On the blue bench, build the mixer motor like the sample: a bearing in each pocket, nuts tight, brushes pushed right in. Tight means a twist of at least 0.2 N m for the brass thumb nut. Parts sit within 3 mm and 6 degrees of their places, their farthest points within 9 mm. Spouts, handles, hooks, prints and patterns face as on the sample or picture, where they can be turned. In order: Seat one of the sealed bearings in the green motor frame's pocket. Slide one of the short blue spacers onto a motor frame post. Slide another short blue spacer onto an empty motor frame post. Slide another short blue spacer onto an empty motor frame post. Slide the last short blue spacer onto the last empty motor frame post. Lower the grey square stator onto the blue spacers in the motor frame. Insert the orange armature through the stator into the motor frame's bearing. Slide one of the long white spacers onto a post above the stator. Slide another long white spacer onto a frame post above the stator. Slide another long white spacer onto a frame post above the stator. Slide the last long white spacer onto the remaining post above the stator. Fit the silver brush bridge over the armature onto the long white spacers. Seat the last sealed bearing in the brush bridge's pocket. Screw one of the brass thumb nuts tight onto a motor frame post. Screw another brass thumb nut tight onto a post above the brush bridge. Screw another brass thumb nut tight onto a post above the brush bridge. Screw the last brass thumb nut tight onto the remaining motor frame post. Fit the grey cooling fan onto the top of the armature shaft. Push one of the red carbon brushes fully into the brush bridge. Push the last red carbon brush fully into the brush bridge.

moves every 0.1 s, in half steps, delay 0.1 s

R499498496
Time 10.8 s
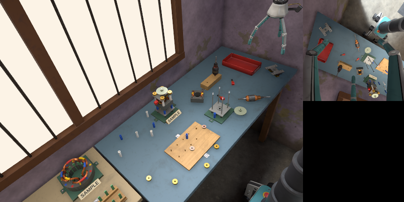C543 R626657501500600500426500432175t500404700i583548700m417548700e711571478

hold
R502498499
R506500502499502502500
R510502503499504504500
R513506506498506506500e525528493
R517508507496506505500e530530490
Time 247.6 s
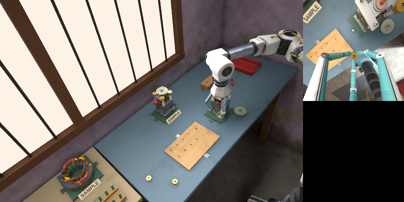C543 R553711443500600500594500467019t500485698i515509699m487508699e635643477

R545456601501434498500
R536474577501448498500
R524484553502464501500
R513492527502480501500
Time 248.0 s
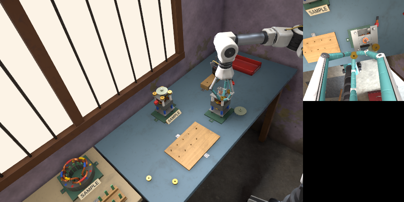C543 R561704462500600499600500507019t500485698i515509699m487508699e648642478

Ri484490494m516493494
hold
hold
hold
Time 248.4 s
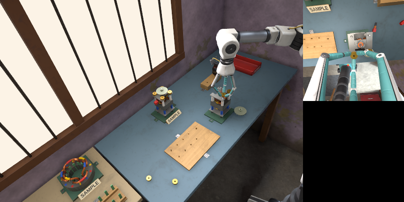C543 R563703466500600500599500516019t500485698i515508699m487508699e650642478

hold
hold
R497504495501500498500
R496510493
R496514493
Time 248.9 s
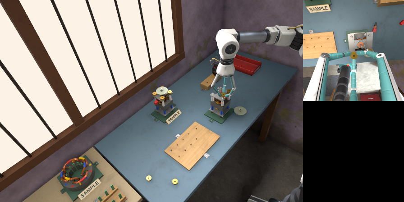C543 R563703465500600500599500516019t500485698i515508699m487508699e650642478

R498514493502500499500i483491493
R501512496
R501512496500506500500
R501508498500538500500
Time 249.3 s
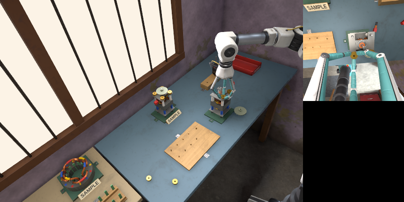C543 R563706465501600501599499516019t500486698i515509699m487508699e649643478

R499502498500576500500
R498500499500604500500e504496499
R498500499500614500500
R500500500500616500500
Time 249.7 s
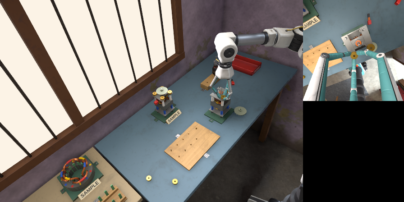C543 R562707465501600500596499472019t500486698i516508698m488509698e649643478

R500500500500616500500
R500500500500616500500t500509497i482493494m514492495
R500500500500610500500
R500500500500578500500
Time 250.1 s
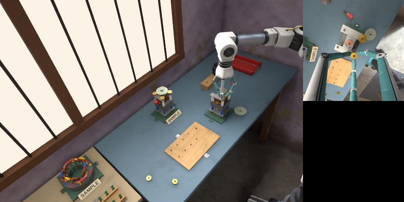C543 R562707465501600499556499417019t500485698i515508698m488509698e649642478

hold
R499500498
hold
hold
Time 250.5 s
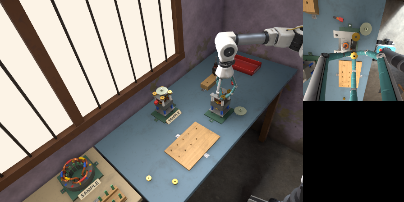C543 R563707466501600499533498405019t500486698i515509698m487508698e650643478

R501500496502468501500t500507498i486494495m511494496e506494500
R501500498502434501500t500502500i495498499m504498499
R483500508502398501500t500499500i501500500m500501500
R468502516502386501500t500499500i502500500m500501500
